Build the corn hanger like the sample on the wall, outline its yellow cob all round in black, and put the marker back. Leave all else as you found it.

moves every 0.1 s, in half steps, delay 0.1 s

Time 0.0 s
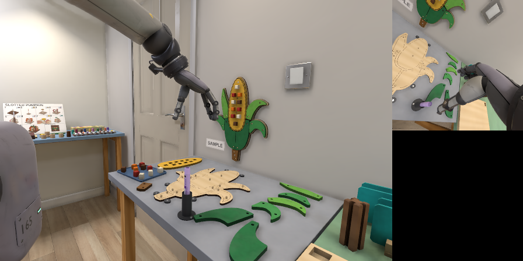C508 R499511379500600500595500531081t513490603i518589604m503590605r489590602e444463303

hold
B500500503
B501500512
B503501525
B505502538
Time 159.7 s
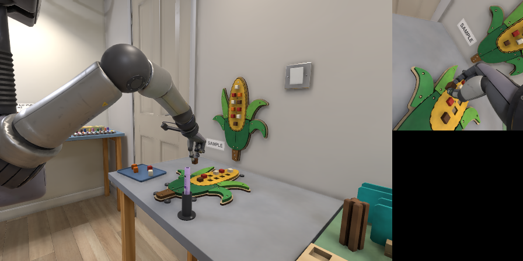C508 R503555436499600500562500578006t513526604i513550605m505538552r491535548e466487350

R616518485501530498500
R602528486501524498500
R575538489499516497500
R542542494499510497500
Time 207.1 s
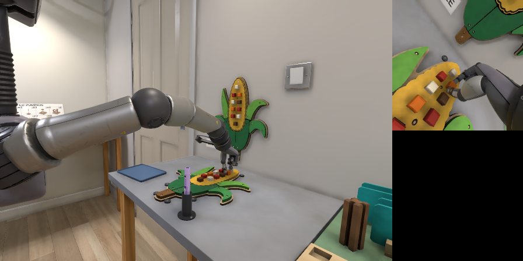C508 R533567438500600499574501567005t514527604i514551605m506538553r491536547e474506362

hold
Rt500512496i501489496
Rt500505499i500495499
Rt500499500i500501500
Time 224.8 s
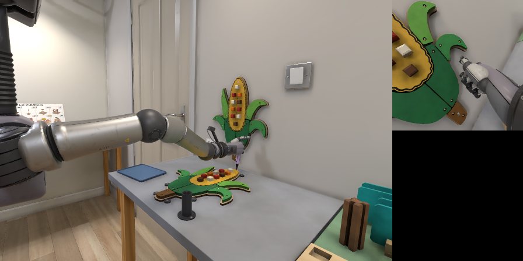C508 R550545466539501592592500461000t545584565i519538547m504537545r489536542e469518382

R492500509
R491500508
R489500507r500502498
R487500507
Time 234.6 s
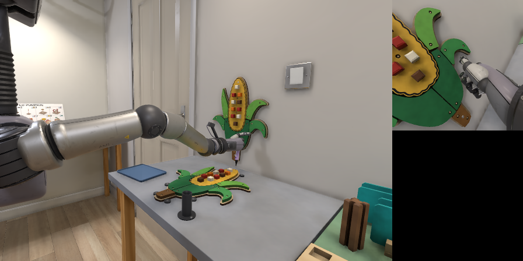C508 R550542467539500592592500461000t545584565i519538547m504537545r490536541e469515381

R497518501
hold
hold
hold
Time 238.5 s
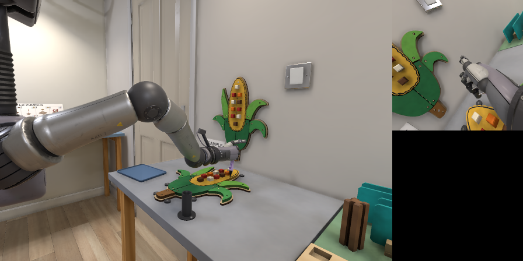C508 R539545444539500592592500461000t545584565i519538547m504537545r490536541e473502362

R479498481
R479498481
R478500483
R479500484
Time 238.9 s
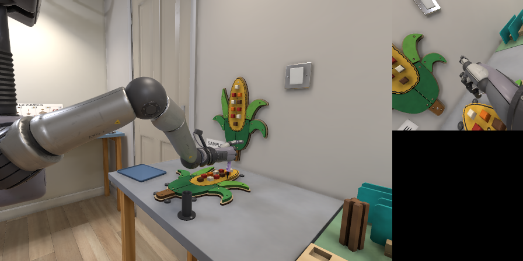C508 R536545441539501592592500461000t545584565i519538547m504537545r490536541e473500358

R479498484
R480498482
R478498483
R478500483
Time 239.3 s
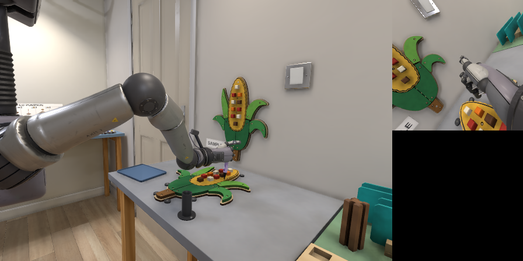C508 R533545438539501592592500461000t545584565i519538547m504537545r490536541e472499356

R478500483
R479500484
R479500484
R478500485
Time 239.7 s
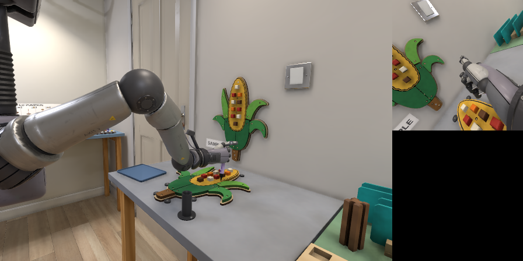C508 R529545435539500592592500461000t545584565i519538547m504537545r490536541e472497353

R478500483
R477500484
R478500485
R480500486
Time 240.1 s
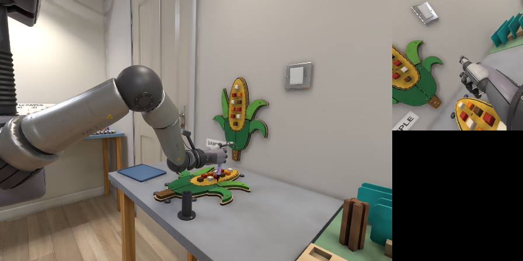C508 R526545432539500592592500461000t545584565i519538547m504537545r490536541e472496350

R480500486
R477500487
R477500487
R476500489
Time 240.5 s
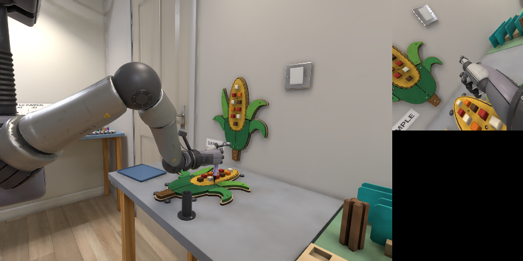C508 R523545429539500592592500461000t545584565i519538547m504537545r490536541e471495348

R476498489
R478500490
R480500491
R479500493
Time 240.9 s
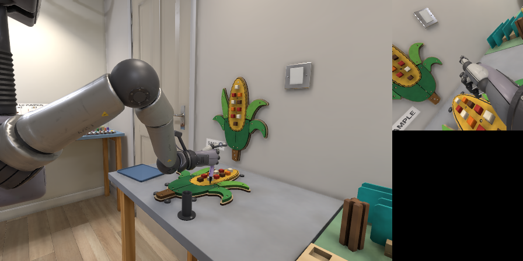C508 R519545427539501592592500461000t545584565i519538547m504537545r490536541e471494347

R479498493
R478500494
R480500495
R479500497
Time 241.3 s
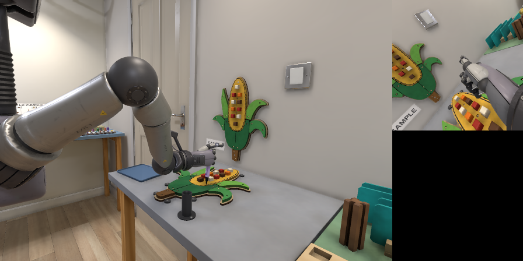C508 R516545426539501592592500461000t545584565i519538547m504537545r490536541e471493346

R479500497
R479500500
R480500503
R481500505r500502498
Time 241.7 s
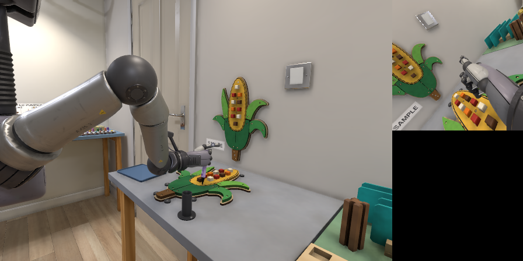C508 R512545425539501592592500461000t545584565i519538547m504537545r490536541e470493345

R483500506
R482500508
R483500509
R482500511
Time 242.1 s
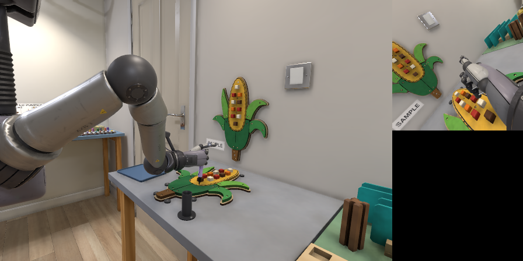C508 R510545426539501592592500461000t545584565i519538547m504537545r490536541e470492346

R481500512
R482500515
R484500516
R483500518
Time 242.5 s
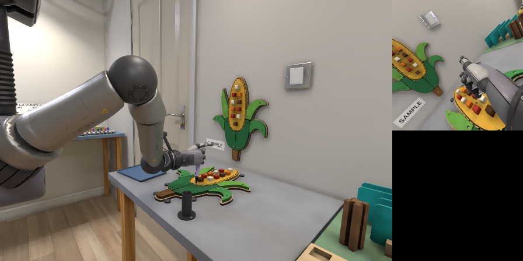C508 R507545428539501592592500461000t545584565i519538547m504537545r490536541e470492348

R483500518
R486500517
R487500518r499502498
R489500519
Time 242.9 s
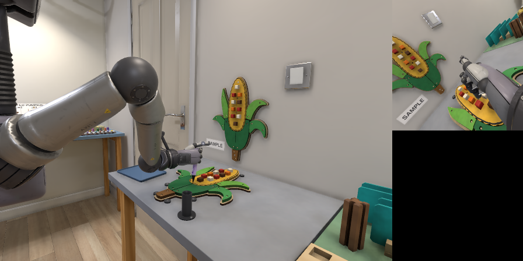C508 R504545430539501592592500461000t545584565i519538547m504537545r490536541e470492351

R489500519
R492500518
R495500518
R496500516
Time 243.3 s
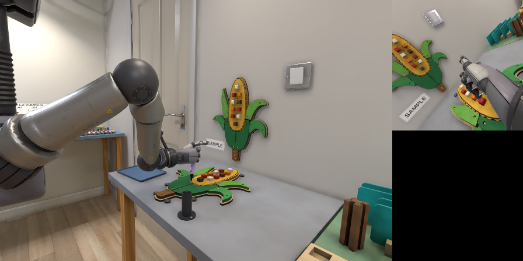C508 R503545433539501592592500461000t545584565i519538547m504537545r489536541e469493354

Rr500502498
hold
hold
hold
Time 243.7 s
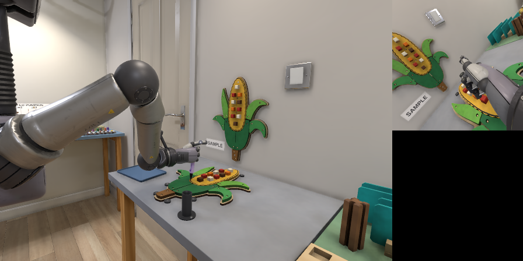C508 R503545435539501592592500461000t545584565i519538547m504537545r490535541e469493355

R499486502
R499470497
R503450486503494499500
R509440468503486499500
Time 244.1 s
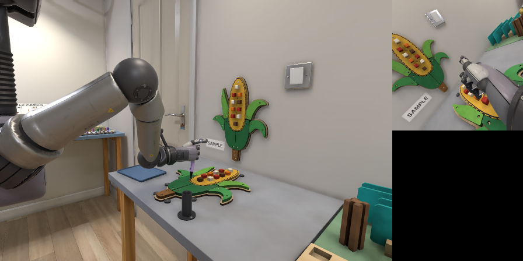C508 R503542435539501592592500461000t545584565i519538547m504537545r490535541e469492354

R519442437501476498500
R527452412500468500500
R530460393500460500500
R528468394500458500500
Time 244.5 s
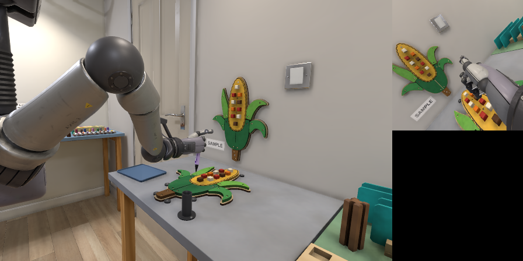C508 R506533424525500597597500475000t545584565i519538547m504537545r490535541e466488336

R519478417500468500500
R512490447498480499500e471524422
R511498467498490499500e464446514
R509494475498492499500e451386587
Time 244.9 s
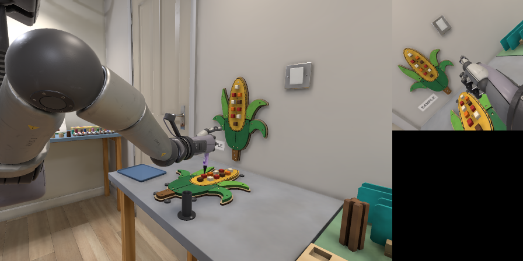C508 R509529410507500600600500493000t545584565i519538547m504537545r490535541e461495310

R505486475500490500500e451392592
R503484474500488500500e462434555
R507488467502490501500e476470518
R509490464502492501500e479478513
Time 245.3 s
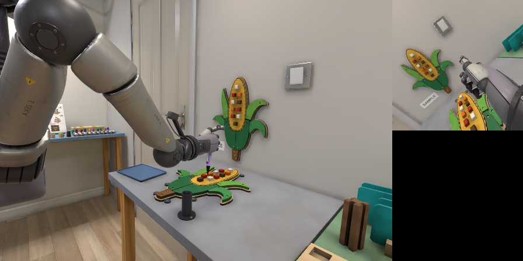C508 R510528406502500600600500498000t545584565i519538547m504537545r490535541e453479322

R505492475500494500500e484482512
R501494489
hold
hold
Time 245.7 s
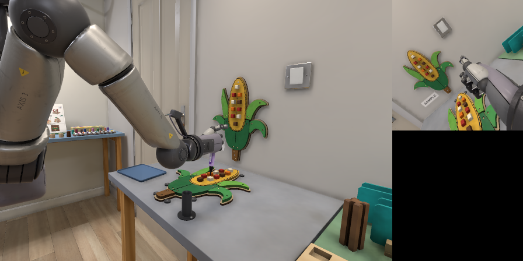C508 R511527401498500600600500502000t545584565i519538547m504537545r490535541e451476323

hold
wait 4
R499502502
hold
hold
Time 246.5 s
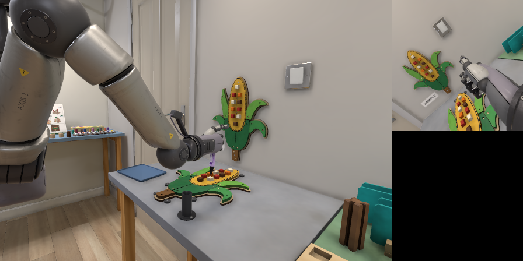C508 R511527401498500600600500502000t545584565i519538547m504537545r490535541e451476323

hold
hold
R488496493500496500500e491490508
R476496482501490498500e482480520
R457494466504480498500e474474529
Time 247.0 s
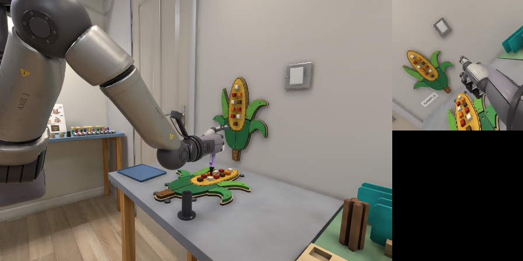C508 R511527401498500600600500502000t545584565i519538547m504537545r490535541e451476324

R443494454506468497500e477476528
R434494442507456495500e486482533
R426496435509448496500e497488542
R421502432509444496500e512498553
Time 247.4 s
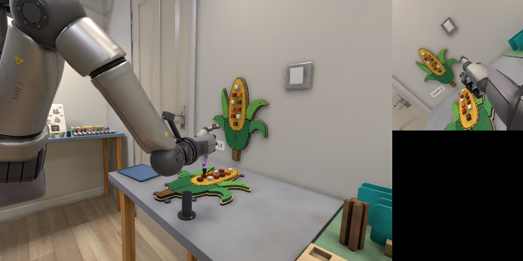C508 R503526394482497598598498518000t545584565i519538547m504537545r490535541e447472329

R424510436509446496500e527508554
R442528451508458498500e544524536
R466546471505472498500
R485556489
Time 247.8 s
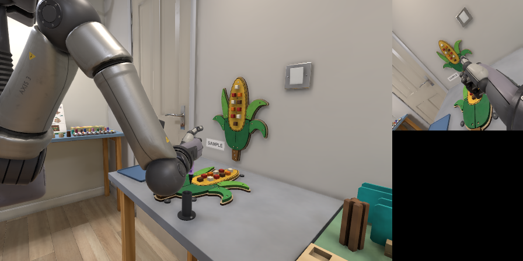C508 R489528383454493589589494546000t545584565i519538547m504537545r490535541e450472337

R495556497
R497554501500498500500
R497550501
R499548502e532536479
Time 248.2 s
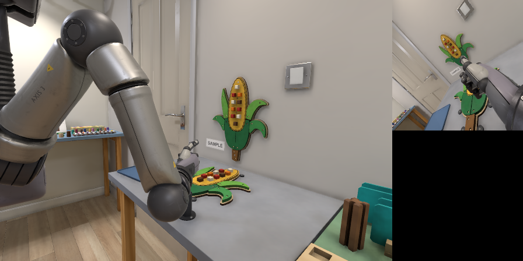C508 R487537381449492585586493551000t545584565i519538547m504537545r490535541e458479337

R499542502e526532478
R499528502
hold
hold
